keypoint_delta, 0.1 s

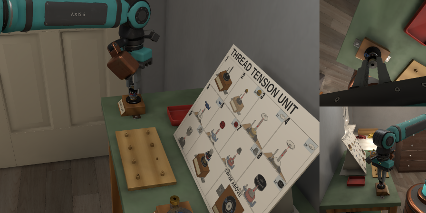R -71 529 1045, 0 100 0, 82 0 -57, 19. Camera 616, 1 50 86, 100 -2 0

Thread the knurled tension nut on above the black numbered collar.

R500500500488501508512501491
